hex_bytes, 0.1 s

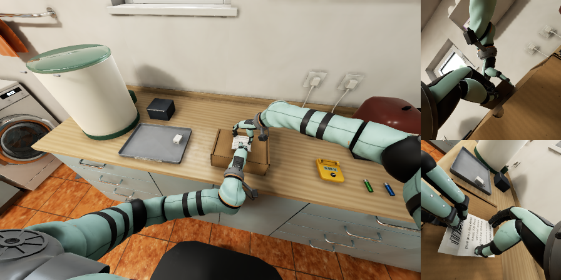R 128 474 443, -2 100 2, -75 -2 66, 56, tips 13 5 105, 18 74 105, 4 73 106. L 114 463 371, 19 54 82, -17 84 -52, 0, tips 13 -36 104, 17 -44 105, 4 -44 105. Base. Head 13 43. Camera 570, -1 74 68, 100 2 0

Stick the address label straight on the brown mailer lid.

8008008008008008004F3800800800800800800800800800800800800800800800FF4800800800800800800800800800800800800800800
